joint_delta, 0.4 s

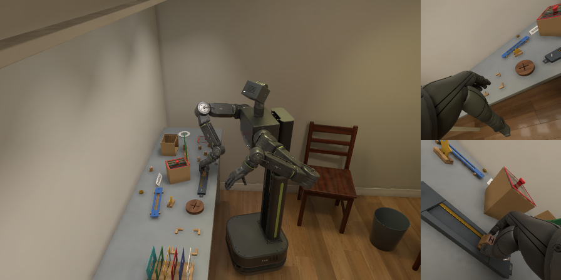R joints 105 1 -135 121 52 -74 149, 404 -16 897, 1 1 -100, 96 -27 1, 9, tips 13 22 105, 13 53 106, 6 36 61, -8 34 54, -18 33 49. L joints -65 59 94 138 89 -81 17, 302 422 1128, 0 0 -100, -100 0 0, 81, tips 13 10 103, 18 -89 104, 3 -90 105, -11 -90 102, -24 -88 86. Torso joints 766. Base. Camera 626 1552 2079, -15 -85 -50, -98 18 -2

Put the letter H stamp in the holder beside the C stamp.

R513506511510512497493497t500503499i500498500m500500499r500500499l501499499 B500500500
